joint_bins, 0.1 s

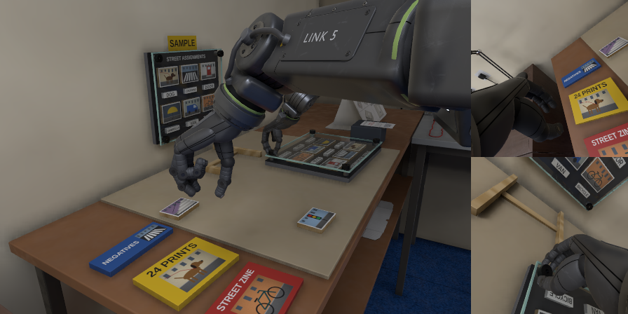R joints 87 65 -115 114 37 -66 100, 496 -322 58, -1 1 -100, 86 -51 -1, 14, tips 14 27 104, 20 53 105, 5 54 105, -8 35 47, -18 35 43. L joints 98 81 -100 129 60 -64 56, 462 300 201, 0 0 -100, -100 0 0, 25, tips 12 -20 104, 20 -58 106, 5 -59 105, -8 -34 55, -18 -33 50. Torso joints 724. Base. Camera 288 700 394, 29 -90 -32, -95 -30 -2

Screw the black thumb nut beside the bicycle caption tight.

131 128 125 129 129 128 130 0 128 123 129 128 131 129 128 132 129 128 128 128 128 128 128 128 128 128 128 128 128 128 79 128 128 128 128 128 128 128 128 128 128 128 128 128 128 128 128 128 128 128
